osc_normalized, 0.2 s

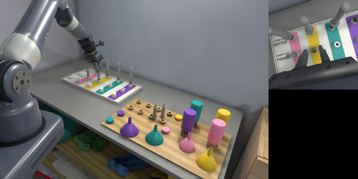R 717 -27 878, 39 -16 -91, -38 -93 0, 36. Base. Camera -334 -432 1326, 87 14 -47, 18 -98 4

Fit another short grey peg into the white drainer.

[-0.055, -0.071, 0.210, 0.000, -0.002, -0.036, 0.35, 0.000, 0.000, 0.000]
